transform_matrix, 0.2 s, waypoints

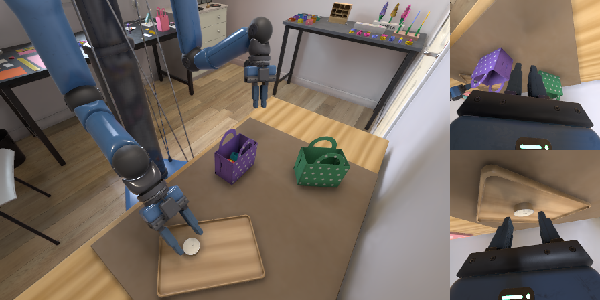R 570 -270 49, 71 -1 -71, 1 100 0, 51. L 460 186 160, 31 -27 -91, 65 76 0, 16. Base. Camera 768 -385 552, -45 56 -69, 77 64 2
right matrix: -0.706 0.015 0.708 0.570 0.013 1.000 -0.009 -0.270 -0.708 0.003 -0.706 0.049; gripper: 0.051
left matrix: -0.691 0.654 0.307 0.460 0.597 0.756 -0.266 0.186 -0.406 -0.001 -0.914 0.160; gripper: 0.016
base: 0.000 0.000 0.000

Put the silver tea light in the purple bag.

right matrix: -0.712 0.007 0.702 0.579 0.005 1.000 -0.004 -0.270 -0.702 0.001 -0.712 0.031; gripper: 0.047
left matrix: -0.692 0.654 0.307 0.460 0.597 0.756 -0.266 0.186 -0.406 -0.001 -0.914 0.160
